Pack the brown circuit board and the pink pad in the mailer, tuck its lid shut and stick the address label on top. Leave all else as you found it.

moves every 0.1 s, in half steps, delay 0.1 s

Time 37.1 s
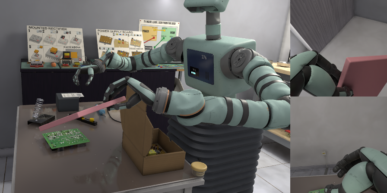C516 R438572533501559419401491493026t513520605i518559606m503558605e487565638 L481552409411545489546585474007t514480605i519461604m503461605e602555421

B498500502
B489498510
B475495522
B462491533
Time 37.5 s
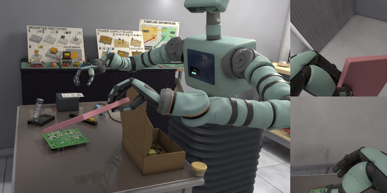C516 R442573530504559420401492489026t513520605i518559606m503558605e489565638 L489553408412546486548585476007t514480605i519461604m503461605e611555424

B452489541
B448488545
R500498504 B451488543
B459490536
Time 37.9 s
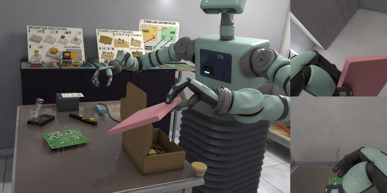C516 R466571527513559420403491477026t513520605i518559606m503558605e495565639 L528551413414545475550585482007t514480605i519461604m503461605e645555443

B471494525
Lt502480495m501506497 B486497512
hold
hold
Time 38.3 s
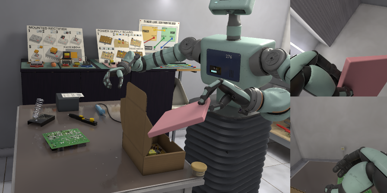C516 R473572526517559421404491472026t513520605i518559606m503558605e498565639 L540551415416545471551585485007t514480605i519461604m503461605e655555450

hold
hold
hold
hold
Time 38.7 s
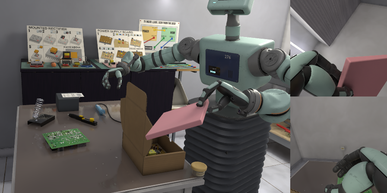C516 R472572526517559421404491472026t513520605i518559606m503558605e498565639 L540551414416545471551585484007t514480605i519461604m503461605e656555450

hold
hold
hold
R510498507498502499500 L508496520503492499500
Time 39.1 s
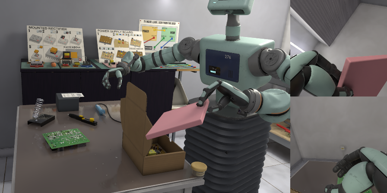C516 R472572526517559421404491472026t513520605i518559606m503558605e498565639 L539552414416545471551585485007t514480605i519461604m503461605e656555450

R518500514 L514498539505484496500t501480494m501506496
R525502517497504496500 L518500557506478492500
R530504520496504495500 L522502567509472491500
R532506521496504495500 L521504569512470490500
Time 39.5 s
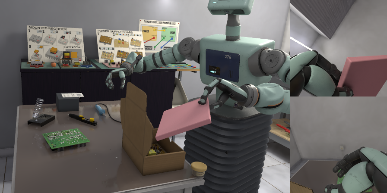C516 R477573529517557419403493475026t513520605i518559606m503558605e500568642 L543553425424551460557582498007t514480605i519461604m502461604e662559454

R531508518496506495500 L517504567512470490500
R531506518496506495500 L514506565510470489500
R530506520496504494500 L510508564510468489500
R532506521496504494500 L506510564510468489500
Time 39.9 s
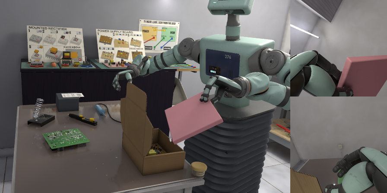C516 R484575533515554417402496479026t513520605i518559606m503558605e505573646 L547555439439560449560577519007t514480605i519461604m502461604e659568456

R533506519497506496500 L504512563510470489500
R533506519496506495500 L499514563510468489500
R531504518496504495500 L497516563508470488500e399566531
R526504515497502496500 L491520570502476492500e407560542
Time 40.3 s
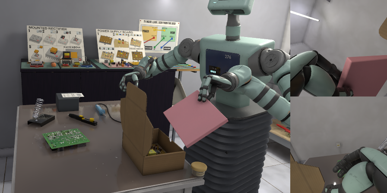C516 R491577537514551415401499483026t513520605i518559606m503558605e510577649 L548559452456568442559571538007t514480605i519461604m502461604e641582461

R519502512499502497500 L488526577497484496500e421556549
L482532583492492498500e441546549
L477538585487498500500e455536544
R503496499 L470542584486500502500e462528539
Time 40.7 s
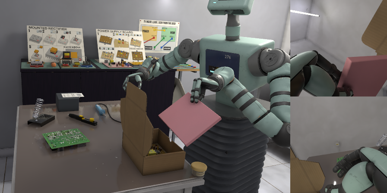C516 R493577538513550415401500485026t513520605i518559606m503558605e511578650 L544566470462565434557572539007t514480605i519461604m502461604e628592472

L465546581487502503500e462524539
L460546578487502503500e460518538
L455548574487502503500t500480494e458514537
L453548570487502503500e458512539
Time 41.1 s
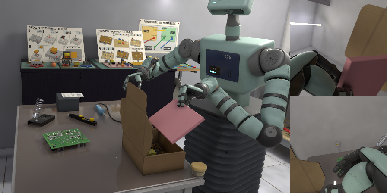C516 R493577538513550415401500484026t513520605i518559606m503558605e511578650 L535577487460557428556577530007t514480605i519461604m502461604e619597481

L453546566487502503500e458510539
L462538552490502502500e466506532
L475528536495502502500e476504524
L486512518
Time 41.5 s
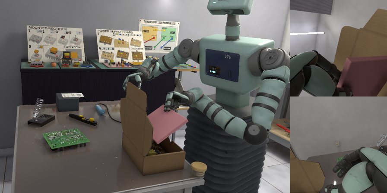C516 R493577538513550415401500484026t513520605i518559606m503558605e511578650 L526586499459550424554580524007t513480605i519461604m502461604e611599489

hold
L503498499
hold
hold
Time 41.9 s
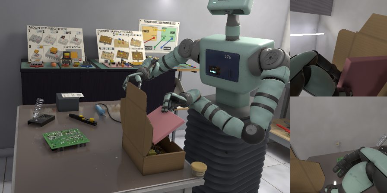C516 R493577538513550415401500484026t513520605i518559606m503558605e511578650 L525586499459550424554580524007t513480605i519461604m502461604e610599489

hold
R504498500 L504496497
L504498497
L504498497
hold
R503496499
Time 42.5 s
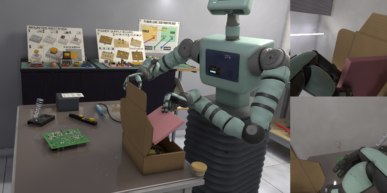C516 R493577538513550415401500484026t513520605i518559606m503558605e511579650 L525586499459551424555580524007t513480605i519461604m502461604e611599489

hold
R503490490501498503500m500501500 L498504499
R500478473502496510500 L496516495
R498466456505494516500 L490532493502502501500
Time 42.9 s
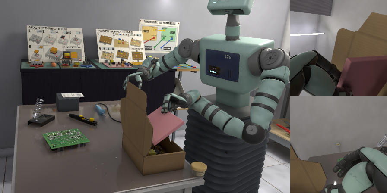C516 R493576535513551415402497483026t513520605i518559606m503559605e509579647 L525588499459550424555580524007t513480605i519461604m502461604e611599489

R497454440509490522500e450476431 L487544491
R495446430511488526500 L485550490501502503500
R496444428511488526500 L484554492e498498499
R497444427511488526500 L486548493e495496502
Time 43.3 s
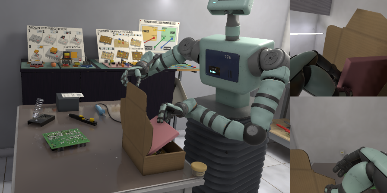C516 R491566521510560421405481474026t513520605i518559606m503559605e499573630 L521600497457550425554581524007t513480605i519461604m502461604e611599489

R496444428510488528500 L488534494e494498504
R498450438508488524500 L495520497503500499500t500489498i498507497m501503498e495500502
R500460453506492519500 L502512501505500496500t501500500i500501500m500501500
R501474471503496511500 L505508503505502489500t500501500i500499500m500499500
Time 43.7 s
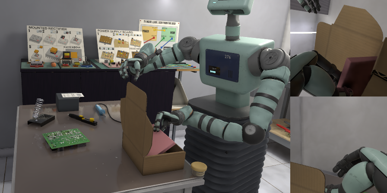C516 R490557508505566425412468465026t513520605i518559606m503559605e494566617 L519606496458551425554580525008t513481605i518461605m502461605e611599490

R501486489 L504504502507502481500t500501500i501498501m500498500
R503494499 L500504500511500474500t500501500i500497501m500497500
L500506500514500469500t500501499i500496501m499496500
L500508500515500467500t499505499i501487500m499488500
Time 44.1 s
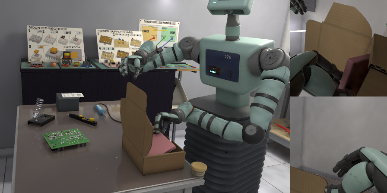C516 R490555506504567426413466464026t513520605i518559606m503559605e493564613 L519608496468565430569566530014t513484605i518459605m502458604e610600490

L502512501513500466500t499510499i500475499m500484501
L504514502512500468500t499512499i500471497m501482501e486498511
L504512502514500469500t500506500i499483499m501486501e484496510
L504510500514500473500t500501500i499496500m502492500
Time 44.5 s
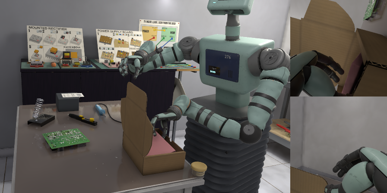C516 R490555506504567426413466464026t513520605i518559606m503559605e493564613 L520612496486577438583544536045t512494604i519433604m502440605e608599493

L504508502510500480500
L502504501505500487500t500499500i500503501
hold
L503498499501500498500
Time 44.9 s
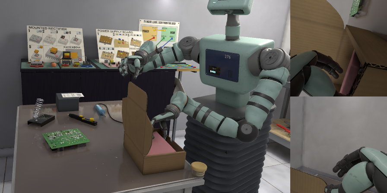C516 R490555506504567426413466464026t513520605i518559606m503559605e493564613 L520614497495581441587532537044t512492604i518435605m504436605e606600495

hold
Lt501500501
R503504495502500501500 L503482511
R505516482 L505456530
